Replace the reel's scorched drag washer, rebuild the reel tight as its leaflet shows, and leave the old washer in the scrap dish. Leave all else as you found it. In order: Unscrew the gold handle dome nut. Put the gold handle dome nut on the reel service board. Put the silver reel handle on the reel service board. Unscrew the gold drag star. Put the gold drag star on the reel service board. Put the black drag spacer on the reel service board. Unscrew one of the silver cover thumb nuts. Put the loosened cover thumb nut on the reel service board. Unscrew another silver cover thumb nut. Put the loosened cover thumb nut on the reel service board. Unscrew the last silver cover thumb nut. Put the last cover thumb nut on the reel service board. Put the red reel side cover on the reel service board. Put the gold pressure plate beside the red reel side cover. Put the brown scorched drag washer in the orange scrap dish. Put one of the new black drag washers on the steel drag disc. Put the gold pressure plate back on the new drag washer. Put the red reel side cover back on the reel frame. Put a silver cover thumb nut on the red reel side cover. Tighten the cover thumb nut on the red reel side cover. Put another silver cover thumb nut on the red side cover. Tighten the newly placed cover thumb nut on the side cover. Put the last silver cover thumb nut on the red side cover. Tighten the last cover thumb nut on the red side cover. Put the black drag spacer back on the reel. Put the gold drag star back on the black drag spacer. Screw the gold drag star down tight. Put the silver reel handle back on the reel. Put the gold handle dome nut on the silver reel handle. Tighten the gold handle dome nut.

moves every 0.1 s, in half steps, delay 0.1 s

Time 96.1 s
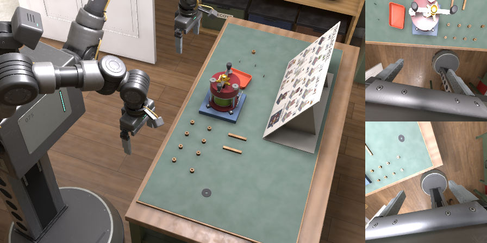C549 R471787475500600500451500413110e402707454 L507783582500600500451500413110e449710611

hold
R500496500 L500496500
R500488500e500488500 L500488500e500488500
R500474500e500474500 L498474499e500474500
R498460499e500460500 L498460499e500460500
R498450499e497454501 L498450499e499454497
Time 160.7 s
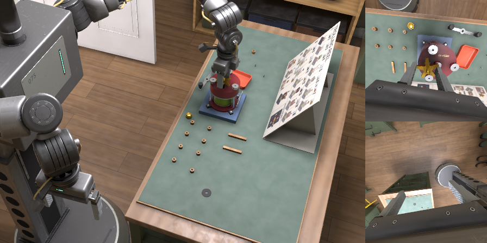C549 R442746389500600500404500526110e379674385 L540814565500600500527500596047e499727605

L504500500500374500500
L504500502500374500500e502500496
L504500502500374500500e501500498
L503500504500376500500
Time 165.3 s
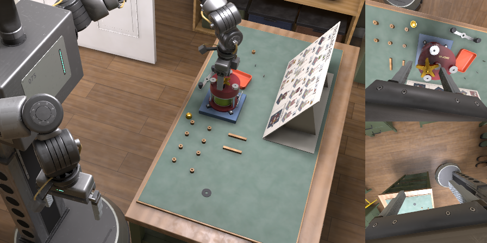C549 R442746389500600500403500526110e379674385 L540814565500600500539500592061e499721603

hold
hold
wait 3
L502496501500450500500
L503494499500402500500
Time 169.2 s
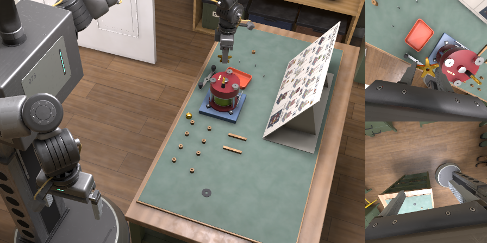C549 R442745389500600500403500526110e379674386 L543816601500600500494500400047e489728623

L508568608503504499500e492552521
L506574603503504499500e497560516
L507582597501504498500e500568504
L506590585500504500500
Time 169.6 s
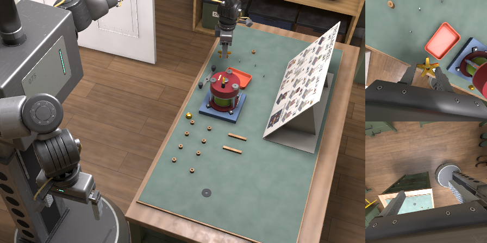C549 R442745389500600500404500526110e379674385 L545829623500600500491500400046e488738627

L505594569501504498500
L504582542501504498500
L503570521
L501546507
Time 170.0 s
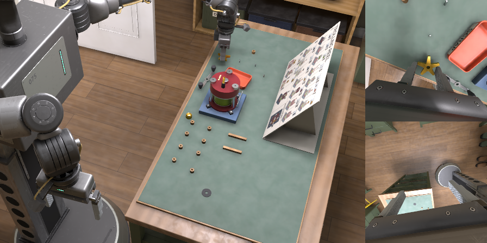C549 R442745389500600500403500526110e379674386 L545847637500600500489500401046e490751624

L500526500
hold
L501508498500500500524
hold
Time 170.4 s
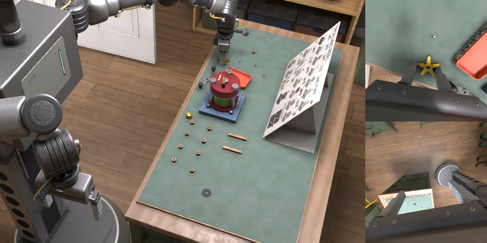C549 R442746389500600500403500526110e379674386 L545853638501600500488500401046e491756622

hold
hold
hold
L498498499
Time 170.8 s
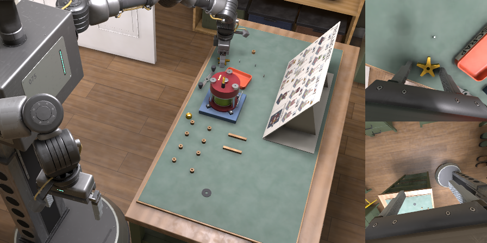C549 R442746389500600500403500526110e379674386 L546854638500600500488500401070e491756622

hold
hold
hold
hold
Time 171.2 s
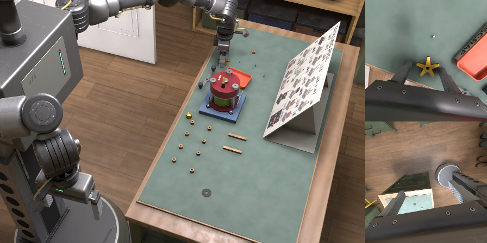C549 R442746389500600500403500526110e379674386 L545854638500600500488500401070e491756622

hold
L500478500
L499454497500504500491
L498426481500528500500
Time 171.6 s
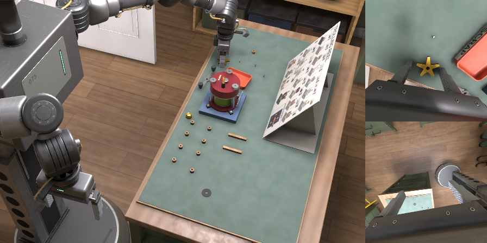C549 R442746389500600500403500526110e379674386 L546853638500600500488500401070e491755622

L495412460500552500481
L495408433500572500500
L493412412499580502490
L492420401499582502500
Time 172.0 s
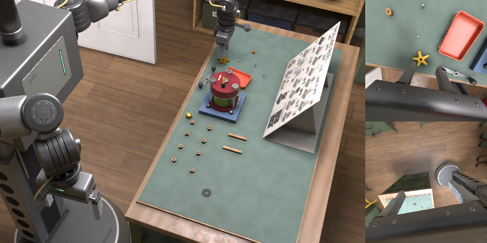C549 R442745389500600500403500526110e379674386 L545837631501600500459500409051e488743628

L493426395500582500490
L493432390500582500500
L493436390502580501492
L491440389501580503500
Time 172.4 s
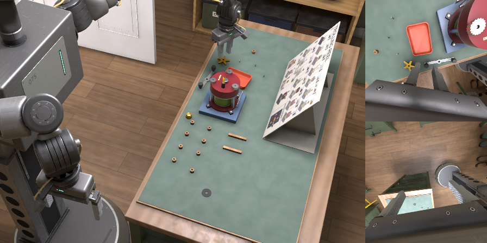C549 R442746389500600500403500526110e379674386 L544821610501600500416501446031e488733627

L491442385499582502500
L491448380499582502500
L493454381500578500500e527460440
L492462387500564500500e525464439
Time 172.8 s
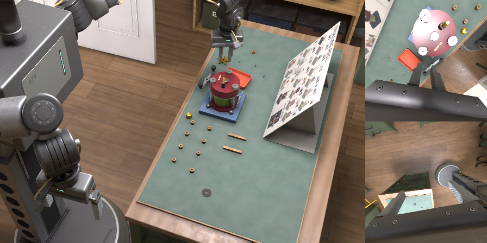C549 R442746389500600500403500526110e379674386 L542810588500600500400500499023e492725618

L493474403499542502500e521472443
L494494430499522502500
L497508456
L499512479
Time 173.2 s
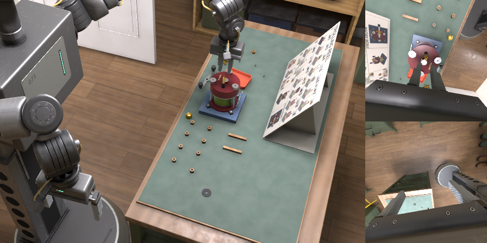C549 R442746389500600500403500526110e379674386 L541805568500600501405500532023e497720607

hold
hold
hold
hold
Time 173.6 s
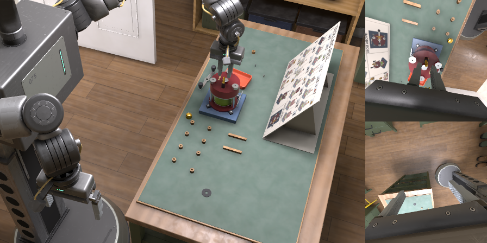C549 R442745389500600500403500526110e379674386 L541806566500600500406500533023e498720605

L500518500
L500540500
L499556502
L499560502
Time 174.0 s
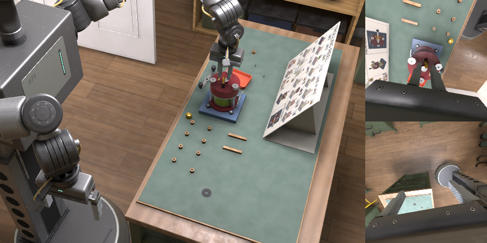C549 R442746389500600500403500526110e379674386 L541809566500600500405500533023e498722605

L500548500498500499500
L498532499
L498514499
hold
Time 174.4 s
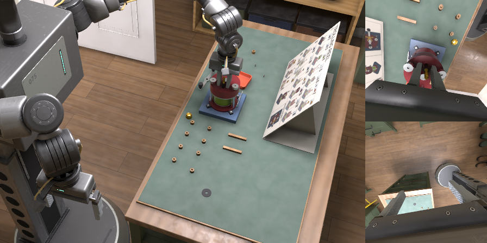C549 R442746389500600500403500526110e379674386 L541819566500600500405500533023e499728605

L500498500
L500498500500500500484
hold
L500498500
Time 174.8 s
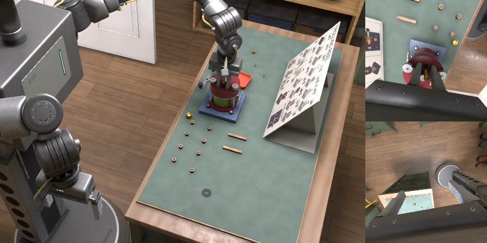C549 R442746389500600500403500526110e379674386 L540820566500600500405500533021e499728605

hold
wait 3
L500498500
hold
hold
